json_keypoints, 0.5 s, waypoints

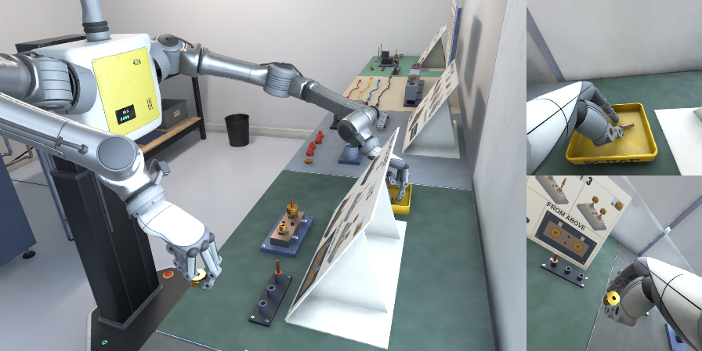R 580 -415 142, 0 0 -100, 100 -8 0, 21, tips 16 32 133, 26 68 135, 8 69 135, -11 47 60. L 848 177 24, 14 -44 -88, -95 -31 0, 4, tips 16 -36 134, 17 -63 136, 7 -49 69, -11 -46 62. Base. Camera 926 -837 589, -39 81 -44, 91 40 -7
{"right": {"points": [580.0, -415.3, 262.3, 559.3, -413.7, 142.3, 599.9, -417.1, 142.2], "thumb": [15.5, 31.6, 133.3], "index": [26.1, 68.4, 135.2], "middle": [7.8, 68.7, 134.9], "ring": [-10.7, 46.9, 60.2]}, "left": {"points": [830.7, 230.3, 130.1, 836.9, 173.3, 24.1, 859.3, 180.6, 24.0], "thumb": [16.2, -36.2, 134.4], "index": [17.1, -63.4, 135.8], "middle": [7.1, -48.6, 69.3], "ring": [-11.2, -45.8, 62.0]}, "base": [0.0, 0.0, 0.000]}

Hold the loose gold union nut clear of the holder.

{"right": {"points": [580.0, -415.4, 262.5, 566.9, -414.3, 142.5, 592.2, -416.4, 142.4], "thumb": [7.5, 58.7, 122.5], "index": [23.8, 55.0, 131.1], "middle": [6.7, 55.8, 129.2], "ring": [-10.7, 47.0, 60.2]}, "left": {"points": [830.8, 230.5, 130.1, 835.2, 172.9, 24.0, 861.2, 181.5, 24.0], "thumb": [15.5, -34.2, 134.3], "index": [16.4, -66.7, 135.9], "middle": [7.1, -47.2, 76.8], "ring": [-11.1, -43.5, 70.9]}}
